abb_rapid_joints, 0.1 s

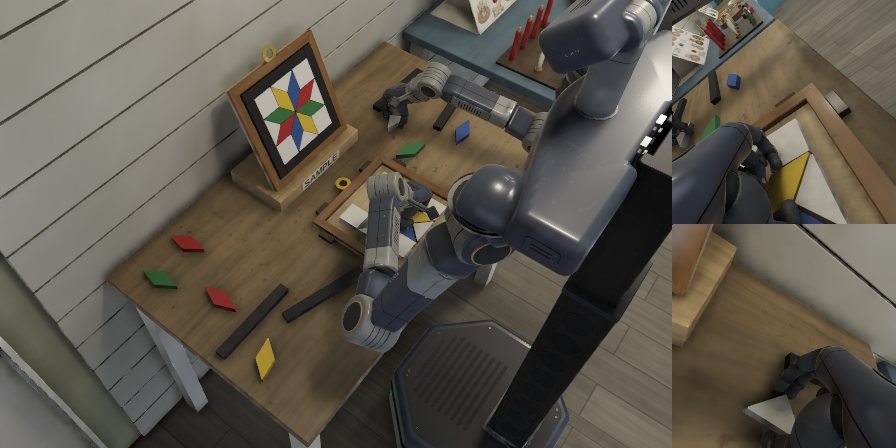R joints 47 29 -58 83 7 -66 30, 563 -274 18, 0 0 -100, 96 -28 0, 41, tips 15 19 124, 24 75 125, 6 75 125, -10 40 66, -22 38 60. L joints 47 36 -99 102 58 -64 -35, 319 -20 21, -5 -1 -100, -3 100 -1, 20, tips 17 -22 107, 17 -70 108, 6 -45 64, -10 -41 57, -22 -41 52. Torso joints 629. Base. Camera -108 822 1243, 37 -46 -80, -78 -62 0
T_ROB_R: MoveAbsJ [46.8,29.2,-57.6,83.1,7.1,-66.0,29.7], vmax, fine, tool0;
T_ROB_R: g_MoveTo 40.9;
T_ROB_R: Set_thumb [14.9,18.7,124.4];
T_ROB_R: Set_index [23.6,74.5,125.4];
T_ROB_R: Set_middle [6.2,74.7,125.2];
T_ROB_R: Set_ring [-10.0,40.1,65.7];
T_ROB_R: Set_little [-21.7,38.5,59.8];
T_ROB_L: MoveAbsJ [47.3,35.5,-99.1,102.0,57.8,-63.9,-34.7], vmax, fine, tool0;
T_ROB_L: g_MoveTo 20.4;
T_ROB_L: Set_thumb [16.7,-22.0,106.7];
T_ROB_L: Set_index [17.2,-70.1,108.0];
T_ROB_L: Set_middle [6.1,-44.8,64.1];
T_ROB_L: Set_ring [-10.4,-41.5,57.5];
T_ROB_L: Set_little [-21.8,-41.4,51.8];
Set_torso [628.5];
Set_base [0.0,0.0,0.0];

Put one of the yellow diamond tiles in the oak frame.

T_ROB_R: MoveAbsJ [46.8,29.2,-57.5,83.1,7.1,-66.0,29.7], vmax, fine, tool0;
T_ROB_R: g_MoveTo 35.6;
T_ROB_R: Set_thumb [14.9,22.7,124.4];
T_ROB_R: Set_index [23.6,70.5,125.4];
T_ROB_R: Set_middle [6.2,70.7,125.2];
T_ROB_R: Set_ring [-10.1,40.1,65.6];
T_ROB_R: Set_little [-21.4,38.6,59.2];
T_ROB_L: MoveAbsJ [47.2,35.5,-99.1,102.0,57.8,-64.0,-34.7], vmax, fine, tool0;
T_ROB_L: g_MoveTo 5.2;
T_ROB_L: Set_thumb [16.6,-23.7,105.4];
T_ROB_L: Set_index [18.2,-66.1,106.0];
T_ROB_L: Set_ring [-10.6,-41.7,57.4];
T_ROB_L: Set_little [-21.3,-41.0,52.0];
Set_base [-0.1,0.0,0.0];
